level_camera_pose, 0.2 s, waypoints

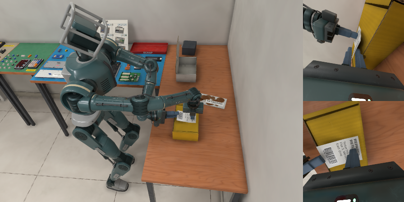R 159 1013 880, 2 99 13, 99 0 -16, 0. L 69 1005 901, 99 12 9, -12 99 1, 12. Base. Camera 1099, -6 70 71, 100 8 0
R540753470502599513599500484000 L517751475599512509488599501012 B500500500

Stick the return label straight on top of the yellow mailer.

R540755471502599514599501484000 L513750477599513509487599501012
